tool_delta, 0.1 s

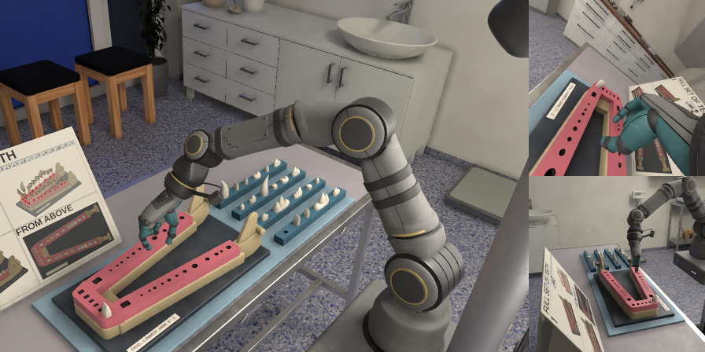R -170 649 740, 0 100 0, -88 0 -48, 17, tips 13 19 104, 13 60 105, 5 37 62. Base. Camera 1608, 4 54 84, 100 -7 0

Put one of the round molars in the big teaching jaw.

R460429496500500524501t500500500i500499500m500500500 B500500500
